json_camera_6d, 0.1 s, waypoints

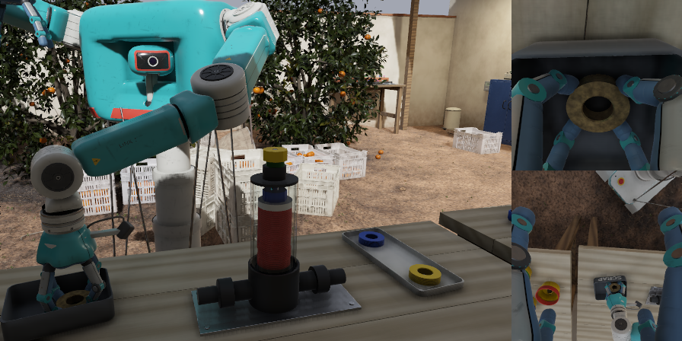R -494 -268 849, 1 96 26, 90 11 -41, 126, tips 0 -73 123, 72 0 123, 0 72 123, -72 0 123. L -289 206 649, 0 96 27, 93 10 -36, 45, tips 0 31 122, 30 0 122, 0 -28 122, -29 0 122. Base. Camera 386, 0 -97 -26
{"right": {"position": [-0.494, -0.268, 0.849], "rotation": [0.427, -0.242, 0.871, 0.904, 0.108, -0.414], "gripper": 0.126, "thumb": [0.000, -0.073, 0.123], "index": [0.072, 0.000, 0.123], "middle": [0.000, 0.072, 0.123], "ring": [-0.072, 0.000, 0.123]}, "left": {"position": [-0.289, 0.206, 0.649], "rotation": [0.372, -0.251, 0.894, 0.928, 0.103, -0.358], "gripper": 0.045, "thumb": [0.000, 0.031, 0.122], "index": [0.030, 0.000, 0.122], "middle": [0.000, -0.028, 0.122], "ring": [-0.029, 0.000, 0.122]}, "base": [0.000, 0.000, 0.000]}

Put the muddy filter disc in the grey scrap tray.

{"right": {"position": [-0.494, -0.268, 0.849], "rotation": [0.428, -0.233, 0.873, 0.904, 0.108, -0.414], "gripper": 0.126, "thumb": [0.000, -0.073, 0.123], "index": [0.072, 0.000, 0.123], "middle": [0.000, 0.072, 0.123], "ring": [-0.072, 0.000, 0.123]}, "left": {"position": [-0.289, 0.212, 0.651], "rotation": [0.372, -0.250, 0.894, 0.928, 0.103, -0.358], "gripper": 0.031, "thumb": [0.000, 0.005, 0.109], "index": [-0.012, 0.000, 0.095], "middle": [0.000, 0.012, 0.096], "ring": [0.012, 0.000, 0.095]}, "base": [0.000, 0.000, 0.001]}
